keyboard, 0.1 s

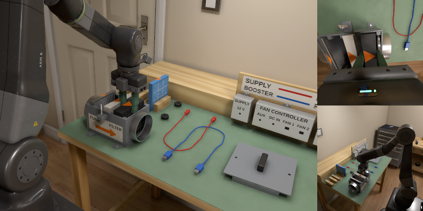R -79 474 881, 0 100 1, 83 0 -55, 36. Base. Camera 588, 2 47 88, 100 -4 0

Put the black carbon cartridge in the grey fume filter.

> f1 z10
